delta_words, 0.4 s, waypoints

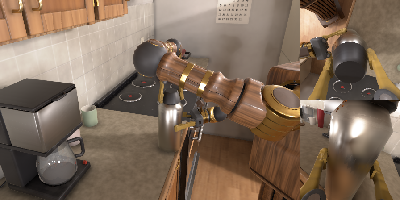R 99 526 888, -99 9 -15, -15 0 99, 99. L 83 409 885, 0 100 1, -95 0 -30, 78. Camera 657, -1 43 90, 100 1 0

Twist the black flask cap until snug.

R left 4 up 1 near 2 ccw 2 close 10 L right 2 down 9 near 2 cw 11 close 10
